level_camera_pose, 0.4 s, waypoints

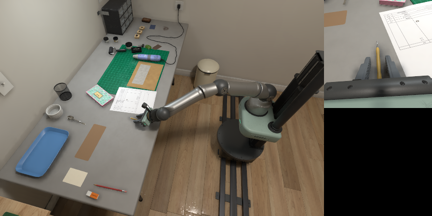R -152 956 652, -74 62 26, 33 0 94, 33. Base. Camera 973, 1 79 61, 100 -1 0
R462739413426562526533500594033 B500500500

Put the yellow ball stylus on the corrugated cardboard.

R462739413426562526533500594002
